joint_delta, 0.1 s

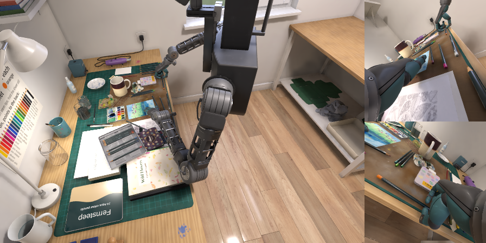R joints 16 76 -41 103 68 -33 3, 495 -405 748, 0 0 -100, 93 37 0, 6, tips 17 32 106, 18 62 107, 6 43 74, -10 40 66. L joints 8 29 -48 115 14 -46 14, 425 -4 726, 19 -18 -97, -71 66 -26, 21, tips 55 -104 75, 23 -133 108, 4 -146 109, -15 -135 107. Torso joints 369. Base. Camera 23 804 1678, 18 -64 -75, -98 -22 -5

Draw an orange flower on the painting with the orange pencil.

R498504500505499500504499t500501501i500501500m500500500r500500500 L506497494491508472499485t500500500i500510508m500502502r500503503
